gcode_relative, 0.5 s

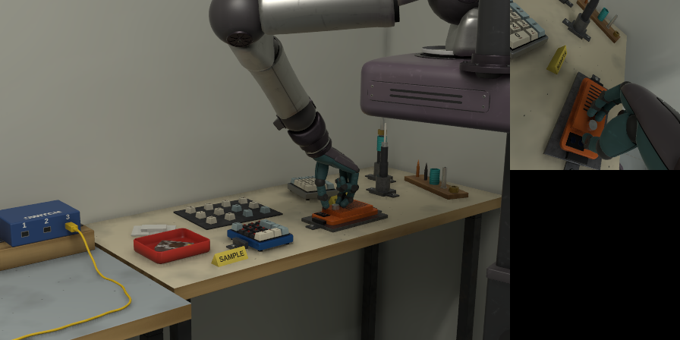R 424 -199 866, 0 1 -100, -33 -94 -1, 26, tips 15 27 124, 24 67 125, 6 68 125, -10 40 66, -22 40 59. Base. Camera -442 1091 1311, 63 -74 -24, -76 -65 0

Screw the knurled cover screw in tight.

G91 G1 X-2.7 Y-2.9 Z0.0 A0.0 B0.4 C32.5 S25.7
